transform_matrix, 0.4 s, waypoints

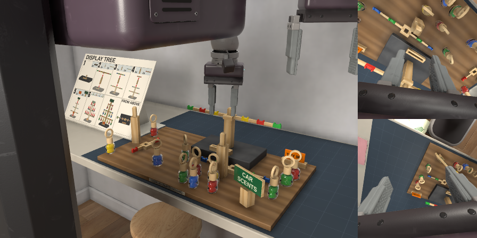R 275 -276 341, 0 0 -100, -56 83 0, 94. L 387 -17 189, 1 1 -100, -43 90 0, 44. Base. Camera -295 -415 432, 74 59 -32, 62 -78 -1
right matrix: -0.826 -0.563 -0.002 0.275 -0.563 0.826 -0.002 -0.276 0.003 -0.001 -1.000 0.341; gripper: 0.094
left matrix: -0.904 -0.428 0.006 0.387 -0.428 0.904 0.008 -0.017 -0.009 0.004 -1.000 0.189; gripper: 0.044
base: 0.000 0.000 0.000

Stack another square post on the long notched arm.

left matrix: -0.993 -0.121 0.003 0.355 -0.121 0.993 0.005 -0.038 -0.004 0.004 -1.000 0.161
